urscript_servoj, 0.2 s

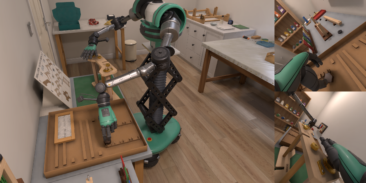R joints 49 46 -65 102 100 -32 -42, 468 -7 201, 14 43 -89, 32 83 46, 30, tips 57 104 74, 27 144 97, 4 154 102, -17 145 98, -40 123 85. L joints 49 53 -57 58 33 -78 100, 499 572 78, 1 0 -100, 1 -100 0, 45, tips 15 -17 124, 23 -77 125, 7 -77 125, -10 -40 66, -21 -39 60. Torso joints 364. Base. Camera 565 1252 750, -27 -80 -54, -95 32 0
servoj([0.8635, 0.8116, -1.1334, 1.7722, 1.7432, -0.5504, -0.7379]) # right
rq_move(175) # right
set_thumb([0.057, 0.104, 0.074]) # right
set_index([0.027, 0.144, 0.097]) # right
set_middle([0.004, 0.154, 0.102]) # right
set_ring([-0.017, 0.145, 0.098]) # right
set_little([-0.040, 0.123, 0.085]) # right
servoj([0.8506, 0.9234, -0.9874, 1.0080, 0.5699, -1.3648, 1.7409]) # left
rq_move(134) # left
set_thumb([0.015, -0.017, 0.124]) # left
set_index([0.023, -0.077, 0.125]) # left
set_middle([0.007, -0.077, 0.125]) # left
set_ring([-0.010, -0.040, 0.066]) # left
set_little([-0.021, -0.039, 0.060]) # left
set_torso([0.364])
set_base([0.000, 0.000, 0.0000])

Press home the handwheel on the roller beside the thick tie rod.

servoj([0.8194, 0.7908, -1.1220, 1.7298, 1.7865, -0.5432, -0.8268]) # right
rq_move(178) # right
set_thumb([0.053, 0.105, 0.074]) # right
set_index([0.027, 0.144, 0.096]) # right
set_little([-0.040, 0.125, 0.084]) # right
servoj([0.8578, 0.9140, -0.9887, 0.9937, 0.5673, -1.3645, 1.7348]) # left
rq_move(133) # left
set_thumb([0.014, -0.017, 0.124]) # left
set_index([0.023, -0.076, 0.125]) # left
set_base([0.000, 0.000, -0.0001])
